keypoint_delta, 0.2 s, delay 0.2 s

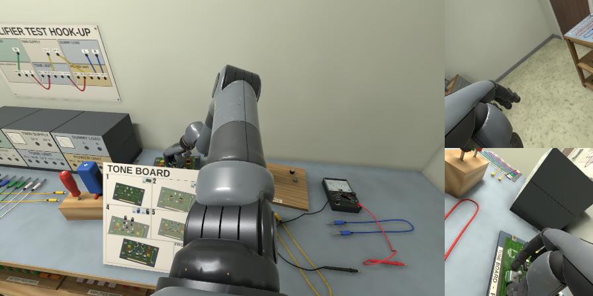R -212 570 651, -6 100 0, -96 -6 26, 11, tips 16 27 124, 25 63 126, 6 45 65, -13 42 58. L -531 225 -267, 0 100 0, 99 0 -12, 96, tips 17 13 122, 29 -106 123, 6 -107 125, -18 -107 121. Base. Head -83 35. Camera 608, 0 58 81, 100 0 0

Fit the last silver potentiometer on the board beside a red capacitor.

R500500500504500499496500501t500500499i500502500m500499509r500498509 L500500500 B500500500 E501500
